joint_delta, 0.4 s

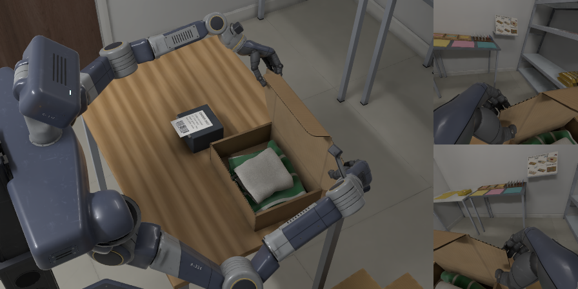R joints 34 68 -38 55 73 -69 19, 697 -214 223, 5 71 -70, 100 -6 0, 30, tips 15 24 124, 21 69 126, 4 69 125, -12 70 122, -27 72 109. L joints 31 82 -65 41 106 -58 9, 722 169 225, -5 -71 -71, -100 7 0, 31, tips 15 -24 125, 21 -70 125, 4 -70 125, -12 -70 121, -27 -72 109. Torso joints 556. Base. Camera -40 -885 1380, 32 58 -75, 88 -48 0

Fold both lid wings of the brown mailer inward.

R497493498504496506502494t500505500i500494500m500495500r500494500l500495500 L499494498507495507504494t500494500i500505500m500505500r500504500l500505500 B500500500
